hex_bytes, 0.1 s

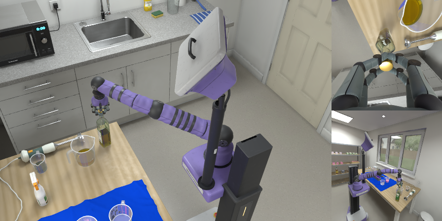R -350 1373 1433, -8 98 19, -97 -4 -23, 0, tips 20 -4 143, 18 7 144, -18 11 144, -18 -13 145. Camera 2458, 1 69 73, 100 -2 0

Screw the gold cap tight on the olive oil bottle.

8057F98038047F68BBFFF8008008008007FF80E80080980E800800800
